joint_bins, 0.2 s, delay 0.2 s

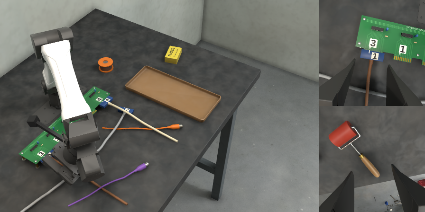R joints 0 22 78 77 88 1, 397 -293 920, 4 4 -100, 3 100 4, 75. L joints 35 28 97 78 74 32, 227 99 848, -48 -1 -88, -1 100 -1, 63. Camera 870 -367 1775, -38 60 -71, 84 54 0

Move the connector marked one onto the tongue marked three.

128 128 128 128 128 128 255 123 128 124 132 131 132 205
